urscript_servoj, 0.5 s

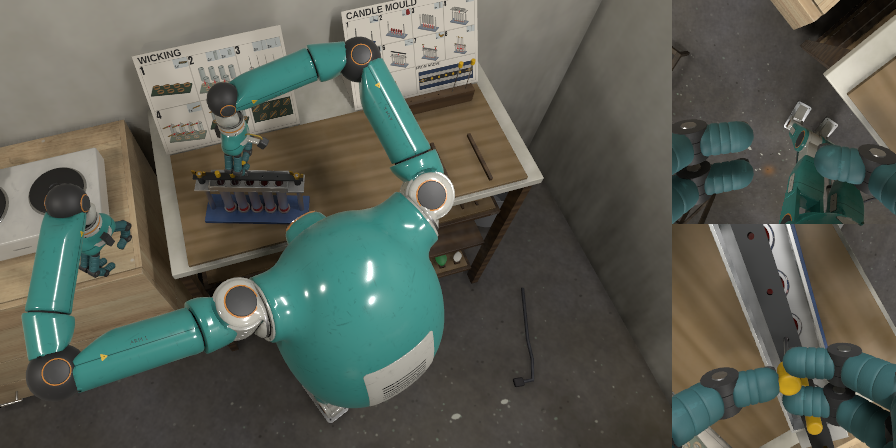R joints 129 36 -90 91 -58 83 128, 401 39 1094, -2 0 -100, -64 77 1, 0, tips 0 -10 129, 12 8 130, -12 6 130. L joints 113 110 -79 118 -65 101 -26, 325 399 1124, 1 0 -100, 49 -87 0, 32, tips 0 25 129, 12 -24 131, -12 -24 131. Torso joints 470. Base. Camera -369 249 2193, 40 -25 -88, -55 -84 -2
servoj([2.2570, 0.6244, -1.5631, 1.5875, -1.0140, 1.4413, 2.2325]) # right
rq_move(254) # right
set_thumb([0.000, -0.010, 0.129]) # right
set_index([0.012, 0.008, 0.130]) # right
set_middle([-0.012, 0.006, 0.130]) # right
servoj([1.9638, 1.9267, -1.3772, 2.0680, -1.1320, 1.7563, -0.4621]) # left
rq_move(191) # left
set_thumb([0.000, 0.025, 0.129]) # left
set_index([0.012, -0.024, 0.131]) # left
set_middle([-0.012, -0.024, 0.131]) # left
set_torso([0.470])
set_base([0.000, 0.000, 0.0000])

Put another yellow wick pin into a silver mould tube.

servoj([2.2313, 0.6224, -1.5797, 1.6199, -1.0421, 1.4023, 2.2498]) # right
rq_move(255) # right
set_thumb([0.000, -0.006, 0.127]) # right
set_index([0.012, 0.004, 0.128]) # right
set_middle([-0.012, 0.003, 0.128]) # right
set_thumb([0.000, 0.026, 0.129]) # left
set_middle([-0.012, -0.025, 0.131]) # left
set_base([0.000, 0.000, -0.0003])
